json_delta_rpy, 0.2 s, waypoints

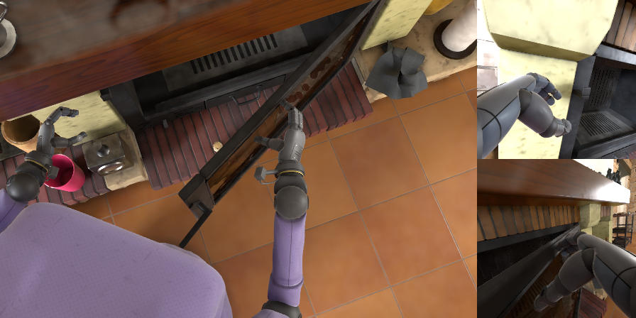R 630 -169 564, 46 69 -56, 89 -34 31, 83, tips 17 -11 104, 26 92 106, 7 92 106. L 481 299 455, 70 -47 -54, -69 -65 -31, 41, tips 17 -12 106, 26 -69 107, 7 -69 107. Camera 299 -204 1615, 21 7 -98, 36 -93 1

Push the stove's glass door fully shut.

{"right": {"position": {"x": 16.2, "y": 42.4, "z": -0.6}, "rotation": {"roll": -0.8, "pitch": -0.7, "yaw": 3.6}, "thumb": {"thumb_x": -0.1, "thumb_y": 0.0, "thumb_z": 0.0}, "index": {"index_x": 0.0, "index_y": -0.7, "index_z": 0.3}, "middle": {"middle_x": 0.0, "middle_y": -0.6, "middle_z": 0.3}}, "left": {"position": {"x": 0.9, "y": 1.2, "z": -0.8}, "rotation": {"roll": -0.1, "pitch": 0.1, "yaw": -0.2}, "thumb": {"thumb_x": 0.1, "thumb_y": 0.4, "thumb_z": 0.0}, "index": {"index_x": 0.0, "index_y": -0.3, "index_z": 0.5}, "middle": {"middle_x": 0.0, "middle_y": -0.3, "middle_z": 0.5}}}
